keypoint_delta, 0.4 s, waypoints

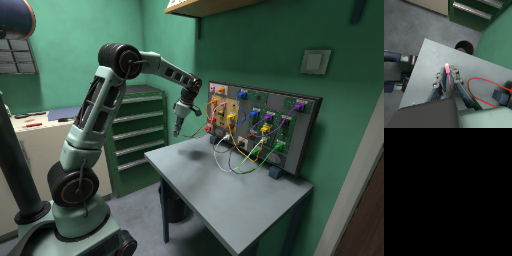R -74 366 853, -28 94 18, 33 -9 94, 12. Base. Camera 488, 1 37 93, 100 -2 0

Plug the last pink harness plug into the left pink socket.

R511458499515492557522492526
